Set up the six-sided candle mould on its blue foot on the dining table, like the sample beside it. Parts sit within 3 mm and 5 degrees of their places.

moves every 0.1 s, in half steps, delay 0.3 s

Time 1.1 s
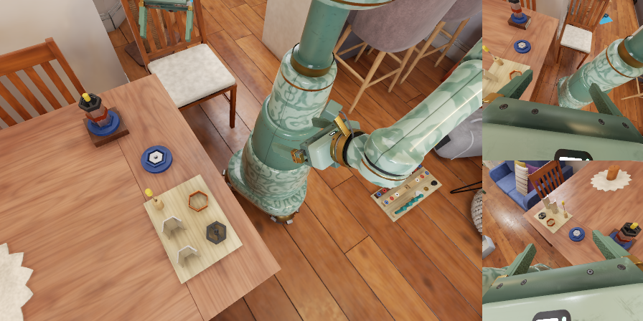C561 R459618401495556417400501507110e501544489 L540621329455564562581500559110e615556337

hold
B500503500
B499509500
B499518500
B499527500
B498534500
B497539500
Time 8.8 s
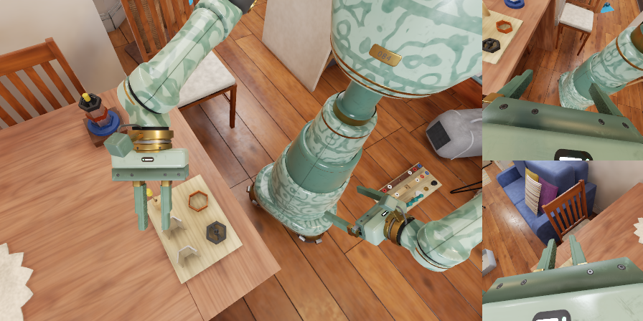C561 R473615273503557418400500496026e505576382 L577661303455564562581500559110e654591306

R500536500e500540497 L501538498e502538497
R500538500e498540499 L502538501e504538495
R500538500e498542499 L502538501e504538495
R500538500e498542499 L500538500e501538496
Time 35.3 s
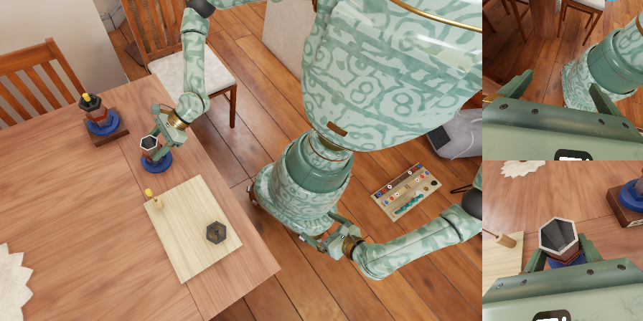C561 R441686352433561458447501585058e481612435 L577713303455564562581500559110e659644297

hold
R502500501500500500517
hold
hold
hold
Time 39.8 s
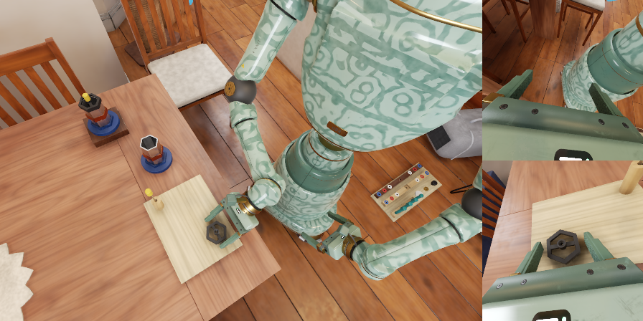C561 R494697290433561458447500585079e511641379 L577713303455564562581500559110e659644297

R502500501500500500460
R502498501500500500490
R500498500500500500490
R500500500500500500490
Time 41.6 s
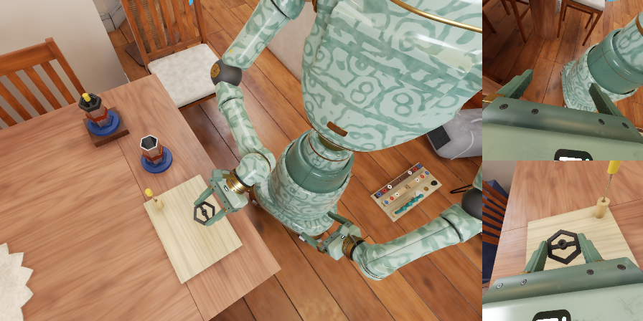C561 R483680304433561457446501584058e497637396 L577713303455564562581500559110e659644297

R435468576
R435468576
R435470576
R434472578
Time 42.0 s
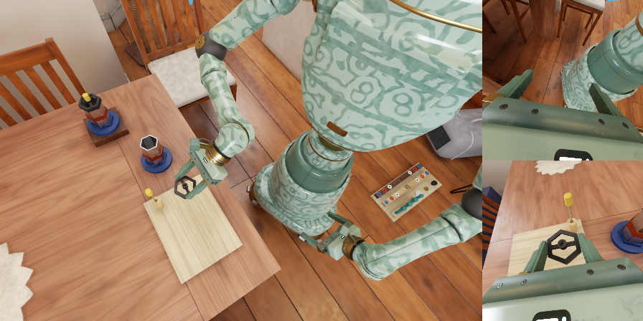C561 R468672321433561457446501584058e486628413 L577713303455564562581500559110e659644297

R434480578
R434488578502500501500
R439498571
R445504563
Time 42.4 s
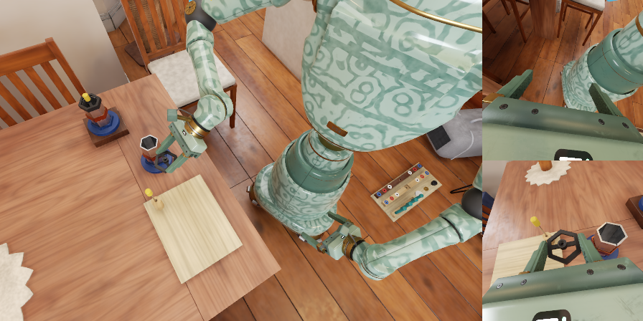C561 R454666338433561457446501584058e480614430 L577713303455564562581500559110e659644297

R461504546
R478504528
R490502513
R499500504
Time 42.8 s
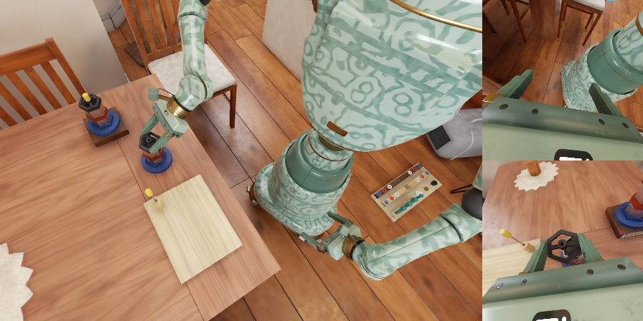C561 R442667351433561457446500584058e479603440 L577713303455564562581500559110e659644297

hold
hold
hold
R500508500
R500516500
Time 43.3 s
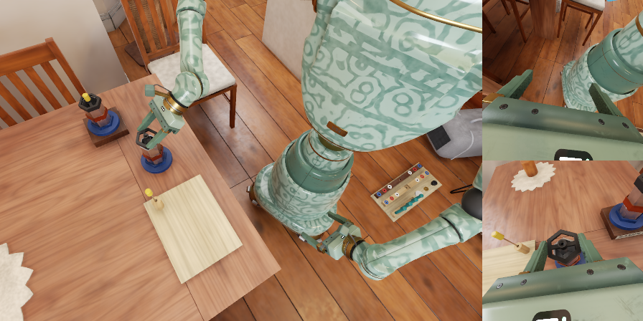C561 R441667352433561457447500585058e479602441 L577713303455564562581500559110e659644297

R500520500
R500520500
R500518500
R500514500
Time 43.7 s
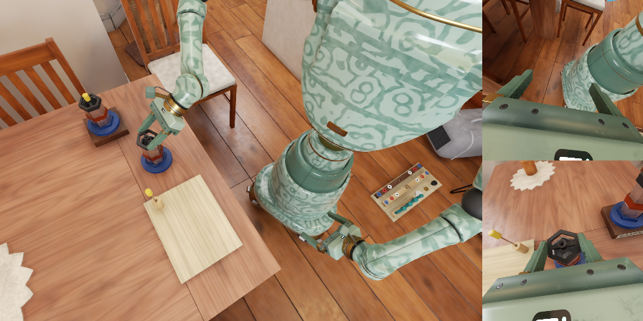C561 R441670352433561457447500585058e479604440 L577713303455564562581500559110e659644297

R500508500
R502502501498500499500
hold
hold
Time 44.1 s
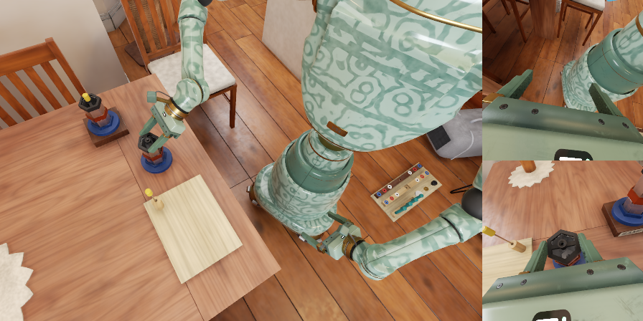C561 R441673352433561457447500585058e480605439 L577713303455564562581500559110e659644297

hold
R500500500500500500518
hold
hold
hold
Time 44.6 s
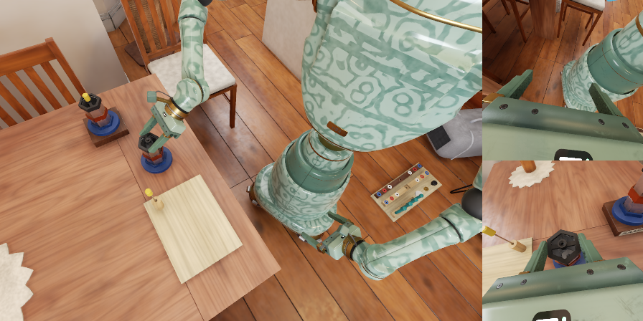C561 R441673352433561457447501585065e480605439 L577713303455564562581500559110e659644297

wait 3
R500488500
R501474498
R502458497
R502446491
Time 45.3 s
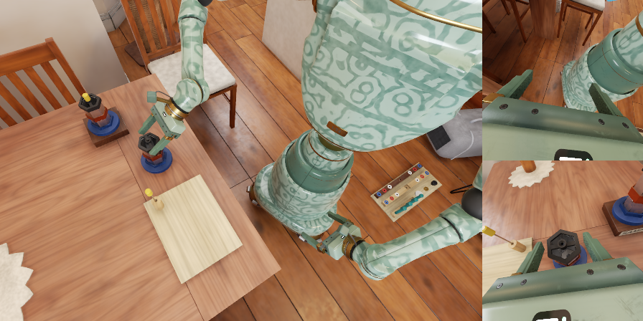C561 R441672352433561457447501585076e480605439 L577713303455564562581500559110e659644297

R510448472500498500500
R517454450
R527468427500498500500
R532482411500496500462
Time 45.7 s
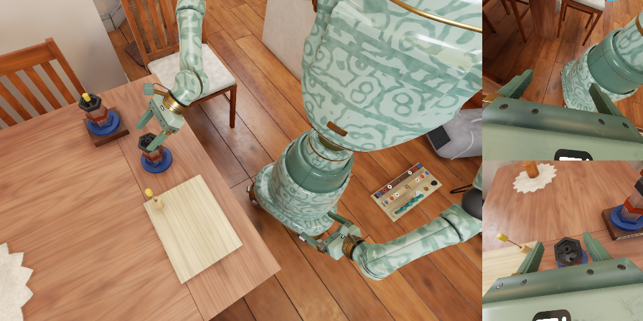C561 R442662349433561457446501584076e478601440 L577713303455564562581500559110e659644297

R533500404500496503500e499554420
R532510405500496503500e504552414
R528512413499496502500
R526512426
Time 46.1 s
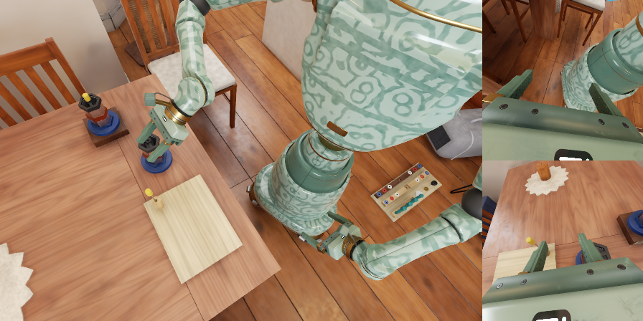C561 R449659329434560455444500583038e477611426 L577713303455564562581500559110e659644297

R518508448500498500500
R512504469
R506502487
hold
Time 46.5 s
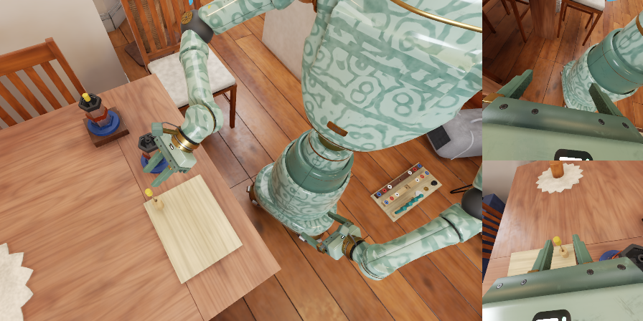C561 R453661315434560454442500582038e480619411 L577713303455564562581500559110e659644297

hold
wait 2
R496508499497498500500
R489516494
R485522490
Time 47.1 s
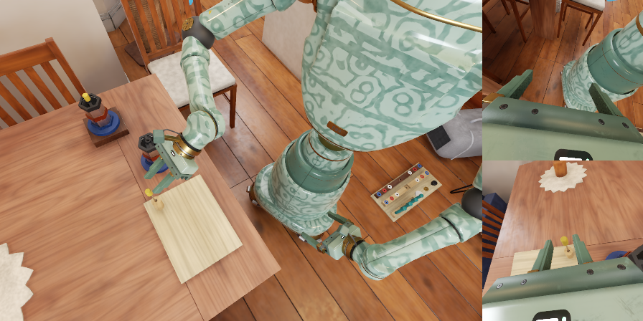C561 R454661313435560454442500582038e480620410 L577713303455564562581500559110e659644297

R483526489
R485524490
R488516493499498502500
R495508496
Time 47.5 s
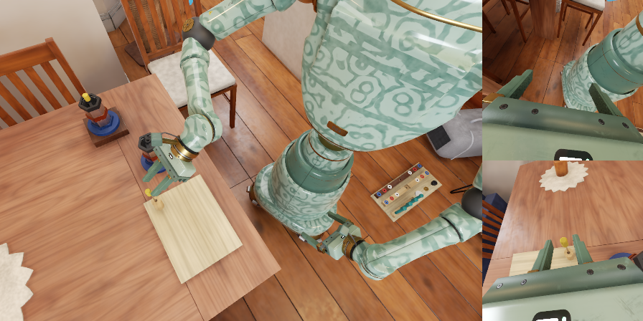C561 R451665312435559452442501581038e481621408 L577713303455564562581500559110e659644297

R500502500500500500500
hold
R500498500500500500462
hold
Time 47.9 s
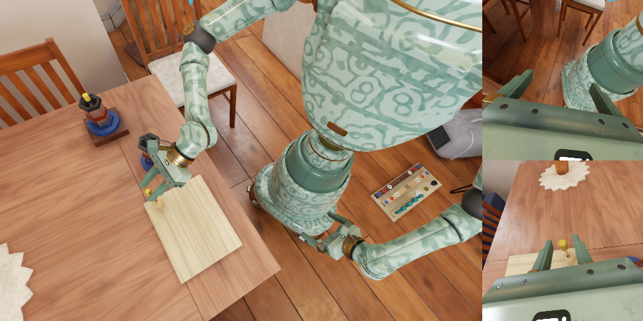C561 R449669310435559452441501581038e481621407 L577713303455564562581500559110e659644297

hold
hold
hold
hold
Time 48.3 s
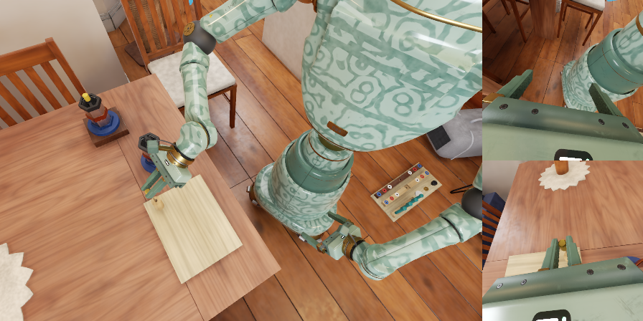C561 R449669310435559452441501581014e481621407 L577713303455564562581500559110e659644297

R500488500
R500472500
R499450502
R500432503
R499422507
R497420513
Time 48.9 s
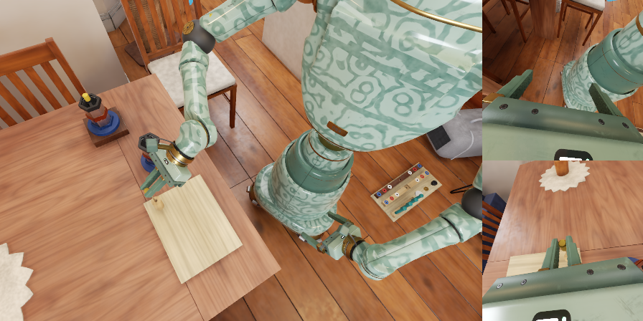C561 R449663310435559452441501581014e480619408 L577713303455564562581500559110e659644297

R493422535
R488428560499502502500
R485446580
R482464593
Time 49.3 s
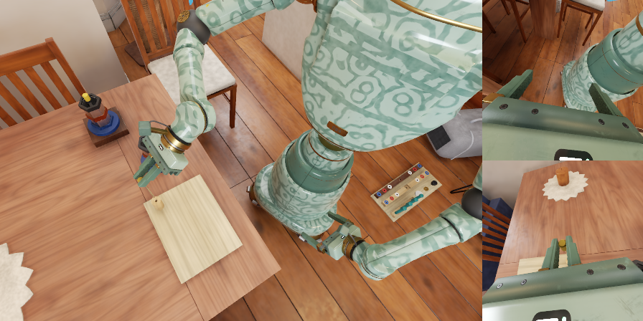C561 R448646314435559452441501581014e476613412 L577713303455564562581500559110e659644297

R480480599
R482490600500500500500
R482494593
R484494582499500502500
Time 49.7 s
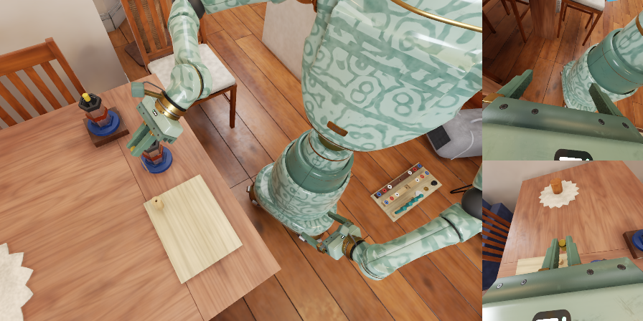C561 R445637330434558452441501581014e475600431 L577713303455564562581500559110e659644297

R490496558
R494496533
R496498515
hold
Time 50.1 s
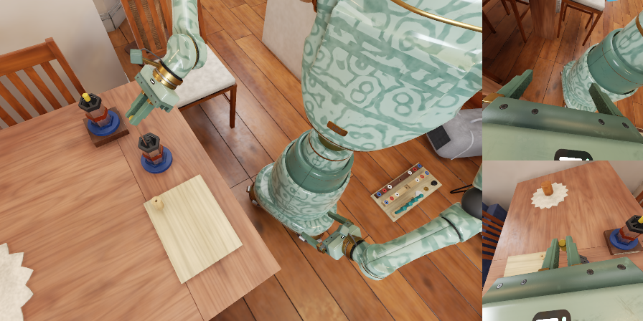C561 R442636350434557451441501581014e478585447 L577713303455564562581500559110e659644297

R502500501
hold
hold
hold
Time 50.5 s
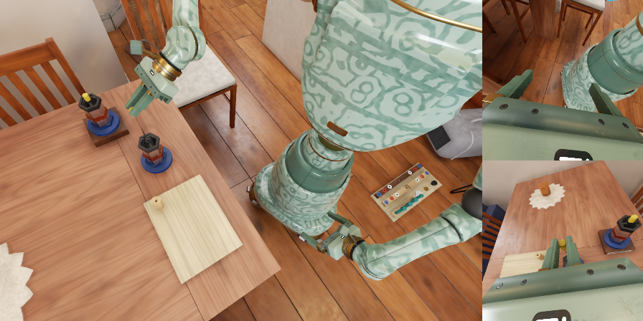C561 R441636352434557451441501581014e479583448 L577713303455564562581500559110e659644297

R502508501
R502518501
R502524501
R502524501
R500536503
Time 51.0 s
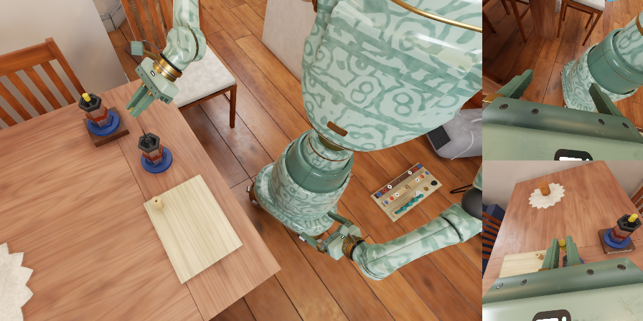C561 R441638352434557451441501581014e479584448 L577713303455564562581500559110e659644297

R499548502
R500556500
R502560501
R502560501
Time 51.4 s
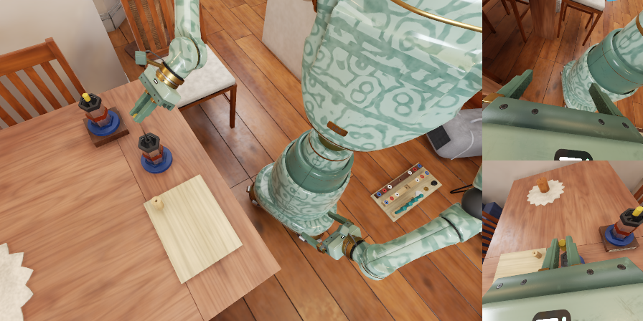C561 R441646353434557451441501581014e478588447 L577713303455564562581500559110e659644297

R503560500
R500554500
R500544500
R502534501
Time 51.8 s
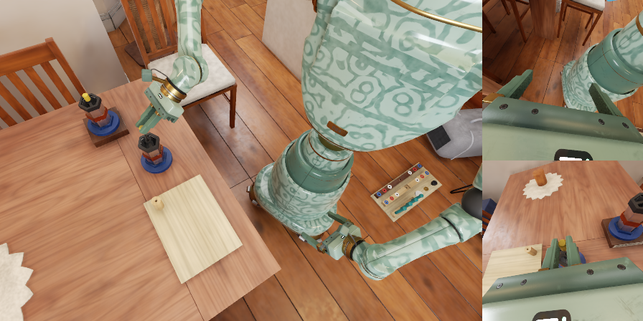C561 R441659352434557451441501581014e479596444 L577713303455564562581500559110e659644297

R502522501
R502510501
hold
hold
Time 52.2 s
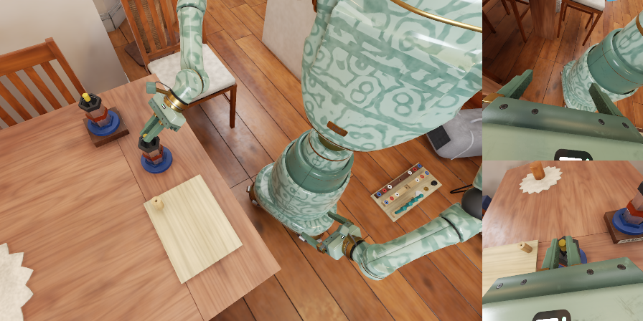C561 R441667353434557451442501581014e479600442 L577713303455564562581500559110e659644297

hold
hold
R502502501501500498519
hold
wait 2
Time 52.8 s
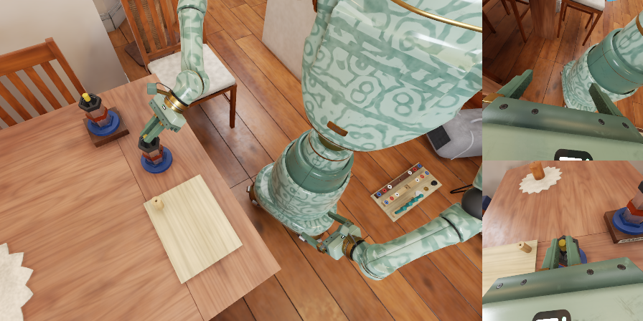C561 R441667353434557452442501581034e479601442 L577713303455564562581500559110e659644297

R503494502
R508484506
R514466511
R522444515
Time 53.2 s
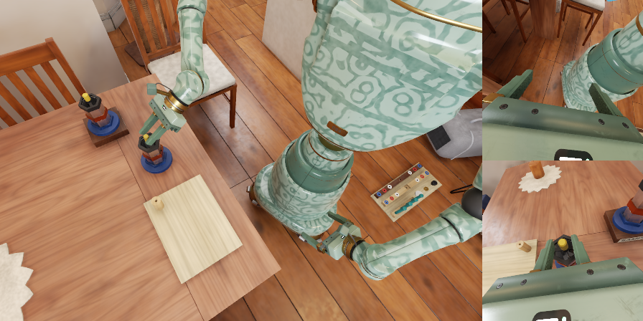C561 R442666353434557452442501581033e479600442 L577713303455564562581500559110e659644297

R518424512
R509410507
R503404502499500502540
R500412500500500500540
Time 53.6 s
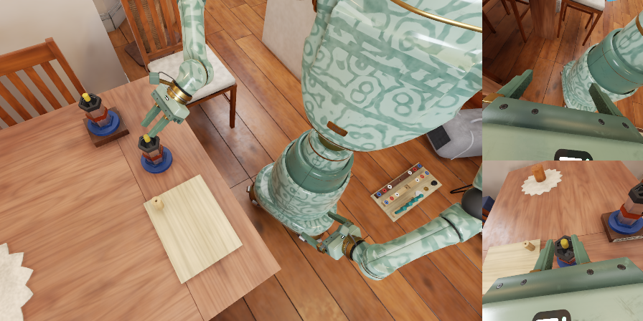C561 R446653356434558452442501581033e479592446 L577713303455564562581500559110e659644297

R500430500500500500540
R500452500
R500474500
R500490500
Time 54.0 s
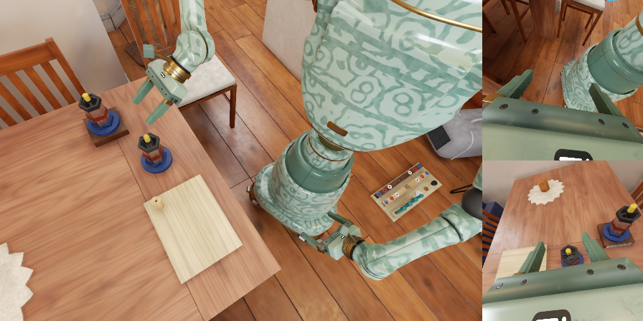C561 R446637356434557452442501581080e480581450 L577713303455564562581500559110e659644297

hold
hold
hold
hold
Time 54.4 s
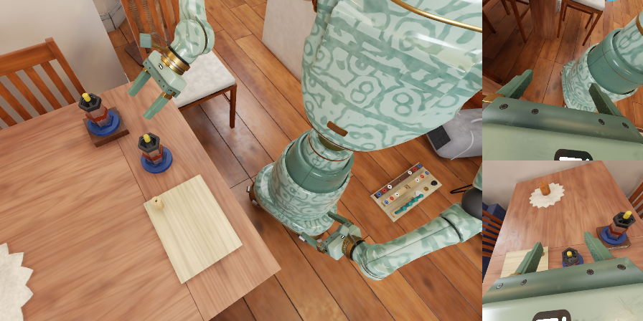C561 R446634356434557452442501581080e480579451 L577713303455564562581500559110e659644297

hold
hold
hold
hold
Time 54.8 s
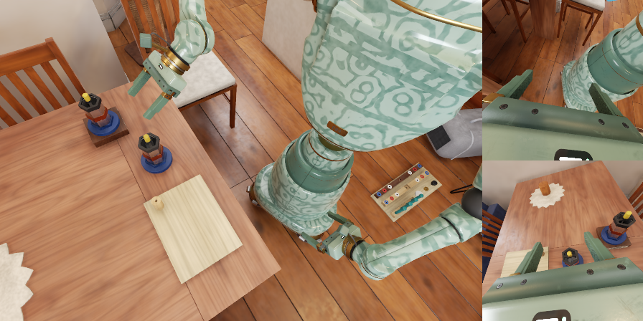C561 R446634356434557452442501581080e480579451 L577713303455564562581500559110e659644297

hold
hold
hold
hold
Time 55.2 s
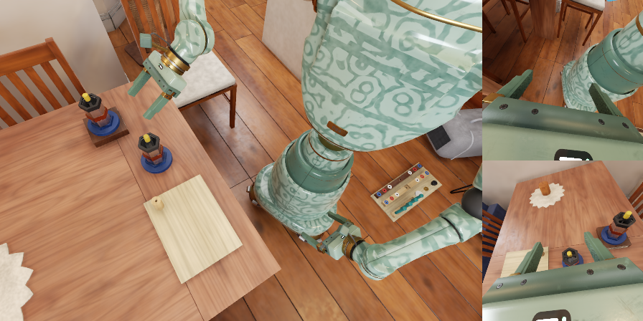C561 R446634356434557452442501581080e480579451 L577713303455564562581500559110e659644297

done
